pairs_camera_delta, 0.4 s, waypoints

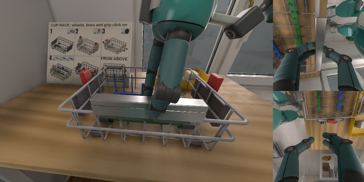R 223 -114 135, -1 88 47, 11 -46 88, 21, tips 0 -20 145, 12 19 146, -12 19 147. L 27 19 154, -17 91 38, -12 37 -92, 14, tips 0 16 144, 12 -15 145, -12 -14 145. Base. Head -16 31. Camera 229, 0 -86 -51

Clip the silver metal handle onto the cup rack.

R: position x=+0 y=+1 z=+0 rotation rx=-0.1 ry=-0.4 rz=-0.3 grip=-1 thumb thumb_x=+0 thumb_y=+1 thumb_z=+0 index index_x=+0 index_y=-1 index_z=+0 middle middle_x=+0 middle_y=-1 middle_z=+0 | L: position x=+0 y=+2 z=+0 rotation rx=-0.6 ry=+0.1 rz=+0.1 grip=+4 thumb thumb_x=+0 thumb_y=+3 thumb_z=+0 index index_x=+0 index_y=-3 index_z=+0 middle middle_x=+0 middle_y=-3 middle_z=+0 | base forward=+0 left=+0 turn_left=+0.0
